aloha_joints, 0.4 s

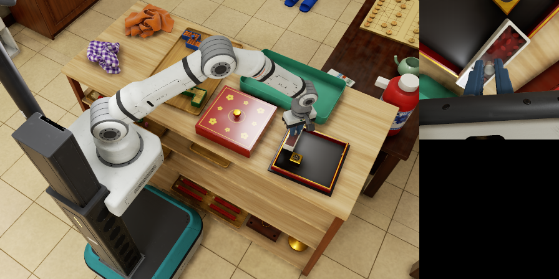R joints 48 54 78 0 47 82, 492 -481 71, 0 0 -100, -76 64 -1, 15. Torso joints 546. Base. Camera -400 -681 1314, 46 31 -83, 53 -85 -2
[0.839, 0.951, 1.366, 0.000, 0.819, 1.433, 0.13, 0.546, 0.000, 0.000, 0.000]

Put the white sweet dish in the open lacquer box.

[0.839, 0.970, 1.362, 0.000, 0.803, 1.433, 0.00, 0.546, 0.000, 0.000, 0.000]
